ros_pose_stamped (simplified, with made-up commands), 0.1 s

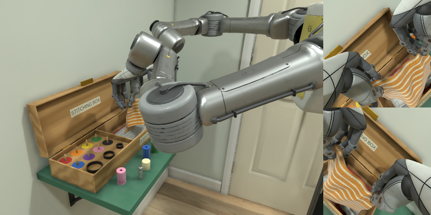R 642 -36 166, -7 1 -100, 99 9 -7, 0, tips 18 46 133, 25 59 136, 6 58 135, -11 54 132. L 655 98 173, -7 0 -100, -95 30 7, 0, tips 18 -48 132, 26 -63 135, 6 -62 134, -11 -58 131. Base. Camera 296 808 498, 29 -87 -39, -95 -32 3
right_pose: {position: {x: 0.6416, y: -0.0357, z: 0.1663}, orientation: {x: -0.675, y: -0.737, z: 0.020, w: 0.030}}
right_gripper: {position: 0.0000}
right_thumb: {thumb_x: 0.0178, thumb_y: 0.0458, thumb_z: 0.1331}
right_index: {index_x: 0.0246, index_y: 0.0591, index_z: 0.1355}
right_middle: {middle_x: 0.0061, middle_y: 0.0584, middle_z: 0.1349}
right_ring: {ring_x: -0.0112, ring_y: 0.0537, ring_z: 0.1316}
left_pose: {position: {x: 0.6552, y: 0.0977, z: 0.1732}, orientation: {x: 0.593, y: -0.805, z: -0.023, w: 0.029}}
left_gripper: {position: 0.0000}
left_thumb: {thumb_x: 0.0184, thumb_y: -0.0482, thumb_z: 0.1317}
left_index: {index_x: 0.0257, index_y: -0.0627, index_z: 0.1349}
left_middle: {middle_x: 0.0064, middle_y: -0.0617, middle_z: 0.1339}
left_ring: {ring_x: -0.0115, ring_y: -0.0582, ring_z: 0.1314}
base: {forward: 0.0000, left: 0.0000, turn_left: 0.000}

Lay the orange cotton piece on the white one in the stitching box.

right_pose: {position: {x: 0.6417, y: -0.0356, z: 0.1664}, orientation: {x: -0.675, y: -0.737, z: 0.020, w: 0.030}}
right_gripper: {position: 0.0003}
right_thumb: {thumb_x: 0.0189, thumb_y: 0.0620, thumb_z: 0.1261}
right_index: {index_x: 0.0225, index_y: 0.0479, index_z: 0.1314}
right_middle: {middle_x: 0.0059, middle_y: 0.0545, middle_z: 0.1327}
right_ring: {ring_x: -0.0112, ring_y: 0.0536, ring_z: 0.1316}
left_pose: {position: {x: 0.6551, y: 0.0981, z: 0.1732}, orientation: {x: 0.593, y: -0.805, z: -0.023, w: 0.029}}
left_thumb: {thumb_x: 0.0183, thumb_y: -0.0600, thumb_z: 0.1266}
left_index: {index_x: 0.0231, index_y: -0.0523, index_z: 0.1309}
left_middle: {middle_x: 0.0062, middle_y: -0.0592, middle_z: 0.1325}
left_ring: {ring_x: -0.0115, ring_y: -0.0581, ring_z: 0.1314}
base: {forward: -0.0001, left: 0.0000, turn_left: 0.000}
